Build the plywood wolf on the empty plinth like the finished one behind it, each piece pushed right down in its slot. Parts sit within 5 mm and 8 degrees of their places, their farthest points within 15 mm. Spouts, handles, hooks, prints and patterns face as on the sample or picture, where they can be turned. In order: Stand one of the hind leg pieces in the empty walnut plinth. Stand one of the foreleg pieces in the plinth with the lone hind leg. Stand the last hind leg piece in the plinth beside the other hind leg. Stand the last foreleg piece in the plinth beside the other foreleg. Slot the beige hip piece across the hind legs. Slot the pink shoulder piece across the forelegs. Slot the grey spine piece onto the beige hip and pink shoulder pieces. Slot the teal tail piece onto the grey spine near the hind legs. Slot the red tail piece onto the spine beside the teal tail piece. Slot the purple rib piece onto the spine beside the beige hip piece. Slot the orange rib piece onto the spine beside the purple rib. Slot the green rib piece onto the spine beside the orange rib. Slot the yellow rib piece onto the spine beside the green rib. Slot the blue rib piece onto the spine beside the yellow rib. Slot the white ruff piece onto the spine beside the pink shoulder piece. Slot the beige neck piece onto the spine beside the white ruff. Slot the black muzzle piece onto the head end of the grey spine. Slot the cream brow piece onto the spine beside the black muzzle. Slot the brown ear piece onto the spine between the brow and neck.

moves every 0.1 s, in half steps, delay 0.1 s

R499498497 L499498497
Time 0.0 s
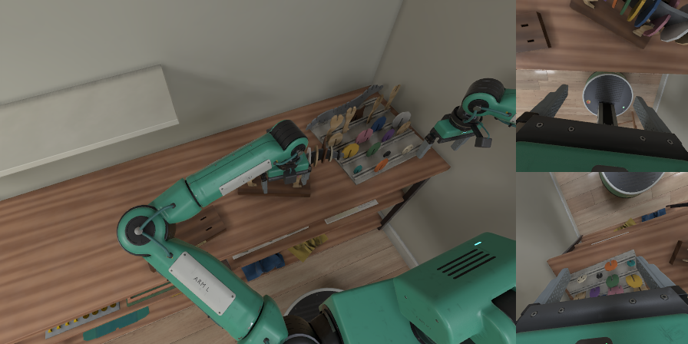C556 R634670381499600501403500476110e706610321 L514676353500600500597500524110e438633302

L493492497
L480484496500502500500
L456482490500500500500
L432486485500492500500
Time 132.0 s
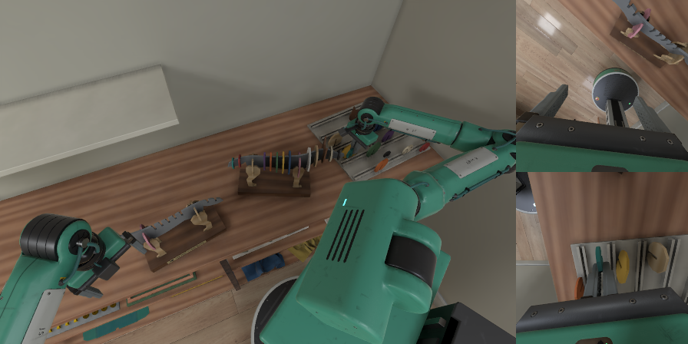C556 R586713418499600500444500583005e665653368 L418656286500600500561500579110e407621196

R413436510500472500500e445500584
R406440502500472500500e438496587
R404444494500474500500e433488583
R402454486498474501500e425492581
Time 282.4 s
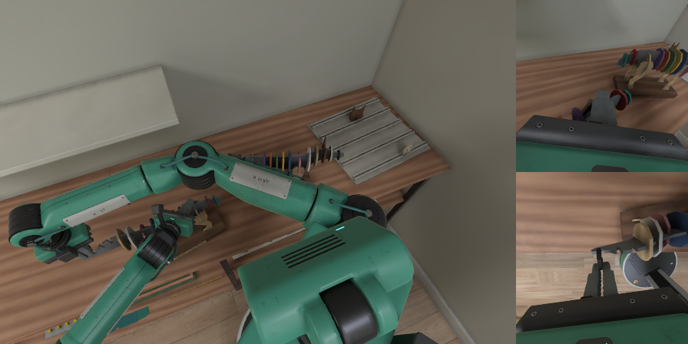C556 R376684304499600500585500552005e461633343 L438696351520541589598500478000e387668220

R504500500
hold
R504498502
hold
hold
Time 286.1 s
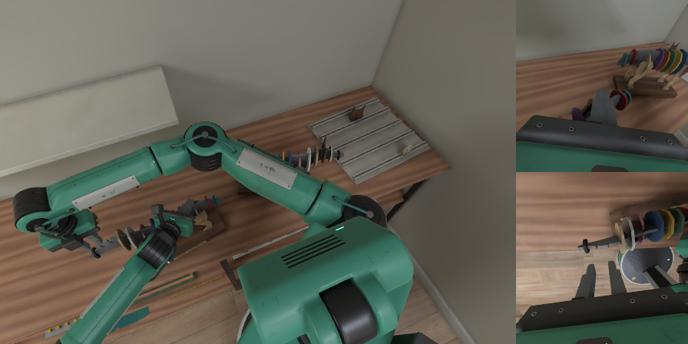C556 R388671310499600499588501548022e470624360 L438696351520541589598500478000e387668220

R585442540495512496500
R587444541495514496500
R590448545496514498500
R593456546496516498500
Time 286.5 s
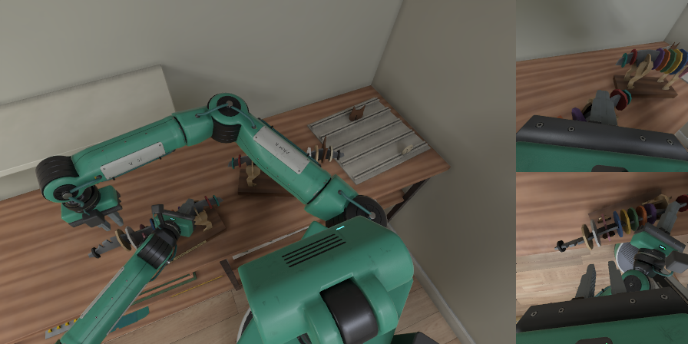C556 R404660317500600496592501540022e480619372 L438696351520541589598500478000e387668220

R595462547497516497500
R595470547497516497500
R599478549497518497500
R601486549497518497500
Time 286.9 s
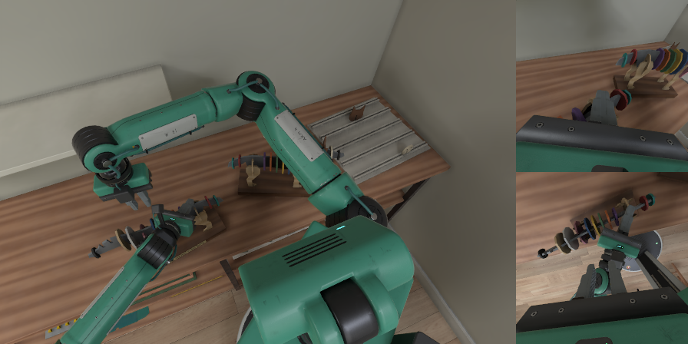C556 R424651328500600494596501529022e496615386 L438696351520541589598500478000e387668220

R599494549496518498500e591502556
R598502550496518498500
R598508550499520497500
R599514549499520497500
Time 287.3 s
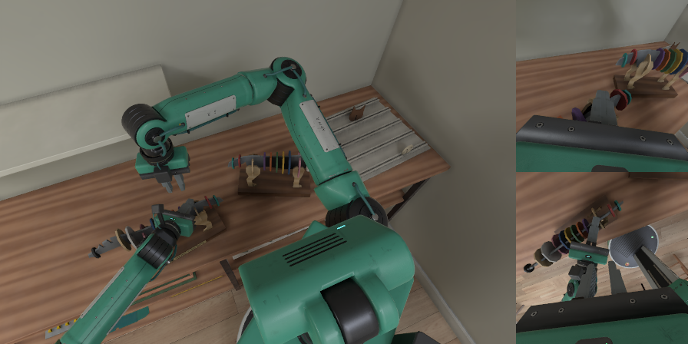C556 R445650338500600492599501516022e517615399 L438696351520541589598500478000e387668220

R597520548499520497500
R597526548498520499500
R595528547498520499500
R595528547501520498500
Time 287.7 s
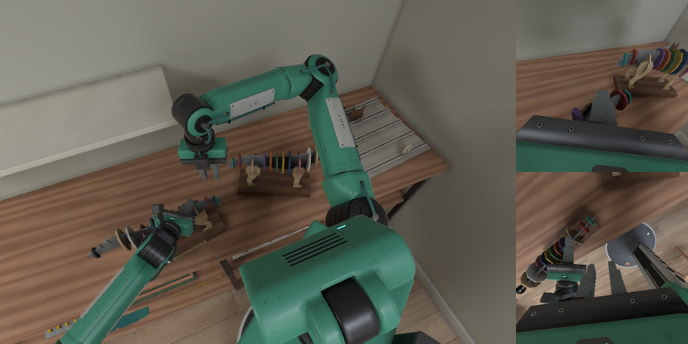C556 R466654349499600491600501500022e540621407 L438696351520541589598500478000e387668220

R594526549501520498500
R594524549501520498500
R595524547501520498500
R595522547501520498500
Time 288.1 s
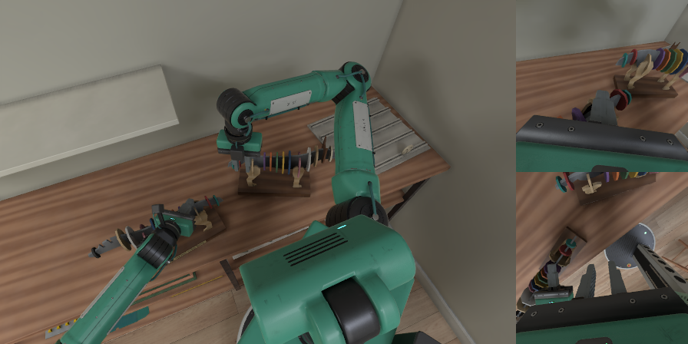C556 R486660360498600491599501485022e565630410 L438696352520541589598500478000e387667220

R595520547501522498500
R595520547500522500500
R593518546500520500500
R593518546501522498500
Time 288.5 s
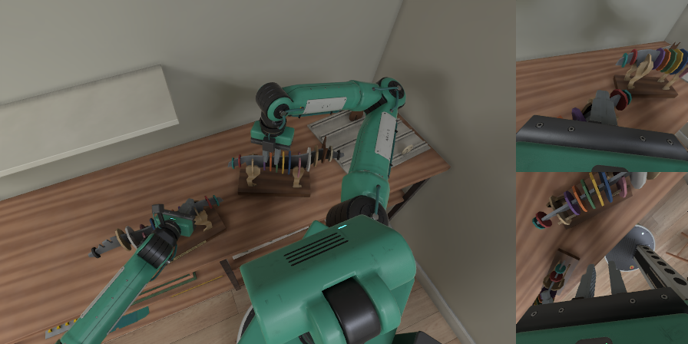C556 R507666371496600492595501469022e592641405 L438696352520541589598500478000e387667220

R594516549503522497500
R594514549503522497500e592550437
R594514549503522499500e580552434
R597514548501522498500e578548429
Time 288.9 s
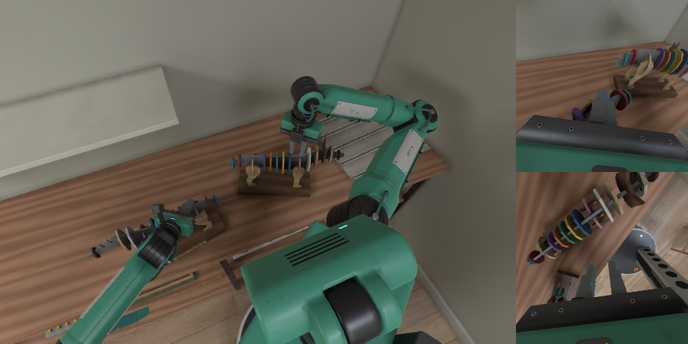C556 R528669382496600494589501454022e615652392 L438696352520542589598500478000e387667220

R595514547501522498500e577524422
R595518547503520497500e575500415
R596520545503518497500e571478409
R597522543503518497500e567460404
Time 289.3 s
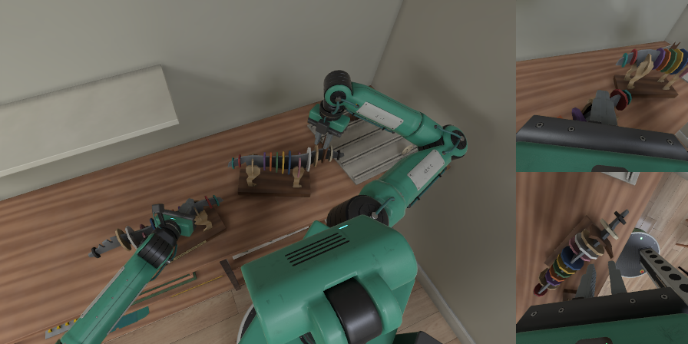C556 R549674393496600495580500440022e633658374 L438696352520542589598500478000e387667220

R597526543503518497500e560446404
R593528542503516499500e545436410
R595530543503516499500e534442419
R596534541503514499500e522472438
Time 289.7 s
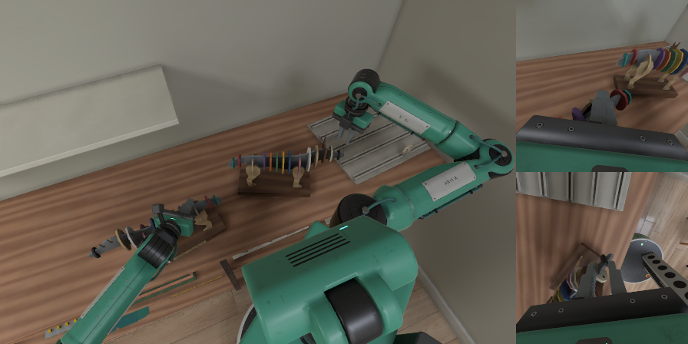C556 R570679403496600496571500430022e646647353 L438696352520542589598500478000e387667220

R595538538503512499500e517496449
R594540535503512497500e513508460
R594540535502512496500
R592542535501512498500
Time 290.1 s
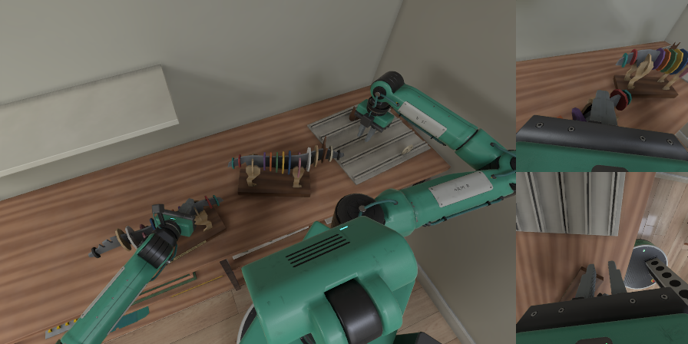C556 R591688412497600498564500423022e651644341 L438696352520542589598500478000e387667220

R592544535503510499500e508512477
R593546533503508499500e504514486
R591548532501508498500e502508490
R591548532502510496500e502516496
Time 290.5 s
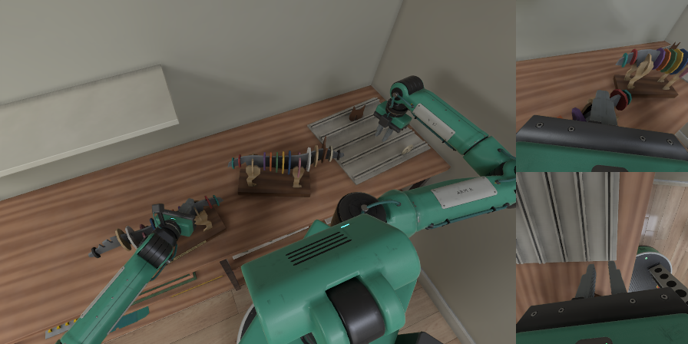C556 R612698420498600499558500418022e652646336 L438696352520542589598500478000e387667220

R588546533502510496500
R591550532503508499500
R591552532503508499500
R589552531502508496500e495522522 Le500498504
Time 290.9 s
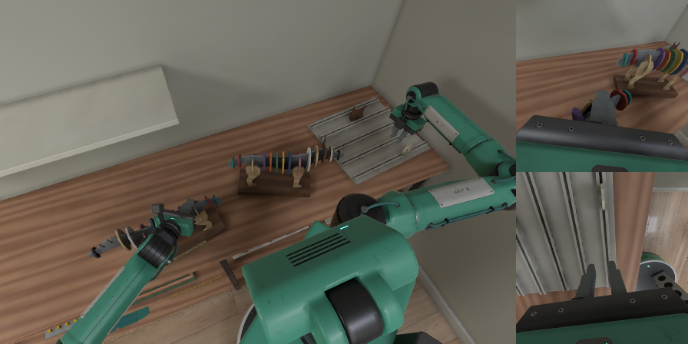C556 R632709427499600499552500415022e652648336 L438696352520542589598500478000e387667220

R584554532502508496500e492528529
R571552528503506499500
R554548521503506499500
R530540511
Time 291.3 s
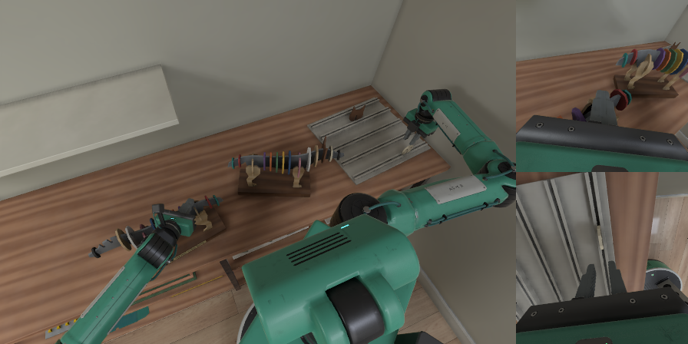C556 R650720433500600500547500412022e651653341 L438696352520542589598500478000e387667220

R509530504
R499516502
hold
hold
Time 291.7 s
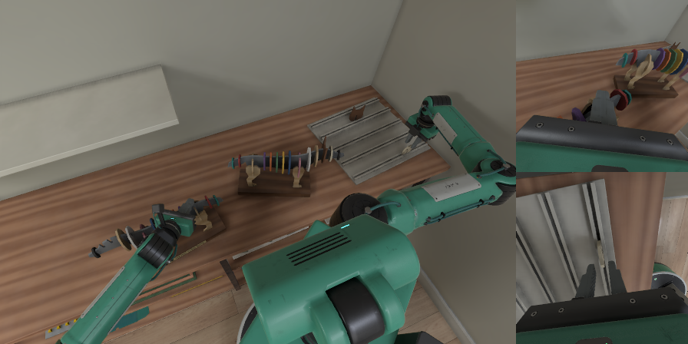C556 R654728435500600500545500411022e650655343 L438696352520542589598500478000e387667220

hold
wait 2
R497498497
hold
hold
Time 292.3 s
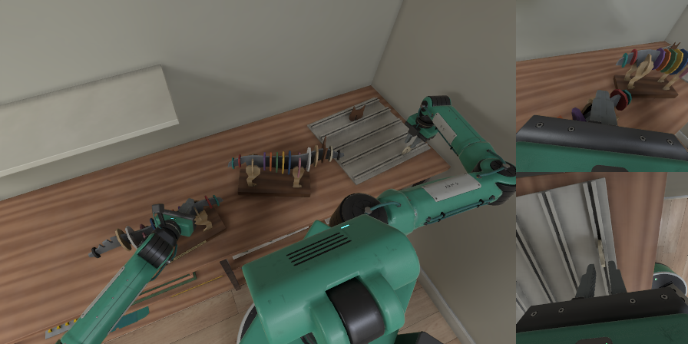C556 R654728435500600501545500411022e650655343 L438696352520541589598500478000e387667220

R499498497
hold
R499500497
R496506494500492500500
R491514492501486503500e502512496
R492526494501490503500e500518496
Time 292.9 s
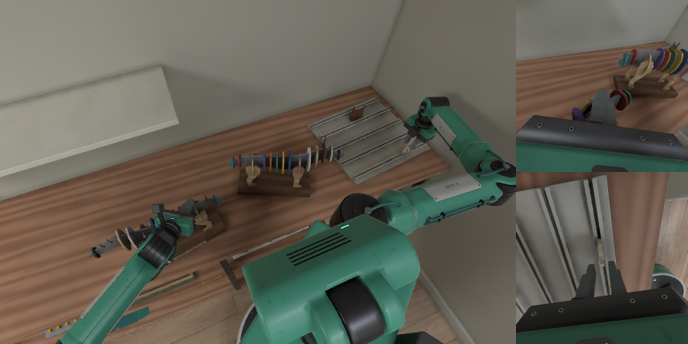C556 R653729435500600501549500413022e650655343 L438696352520542589598500478000e387667220

R497534497e497522501
R501534498
R499528497
R499514497
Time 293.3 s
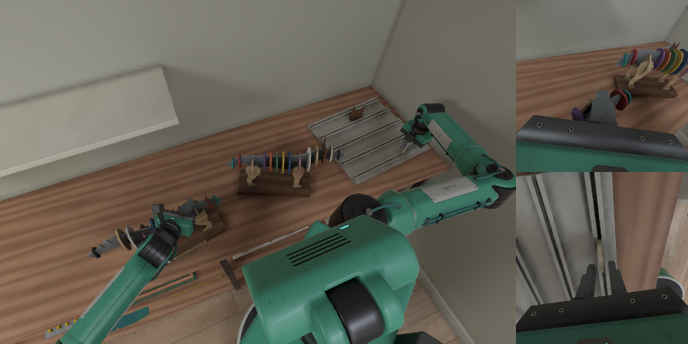C556 R652736434499600501551501414022e650659343 L438696352520542589598500478000e387667220

R501504498
hold
R501498498500500500478
hold
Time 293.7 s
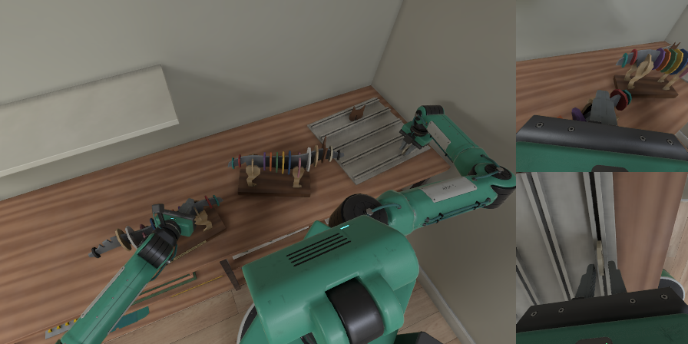C556 R652738434499600501551501414022e649660343 L438696352520541589598500478000e387667220

hold
hold
hold
hold
R498478499
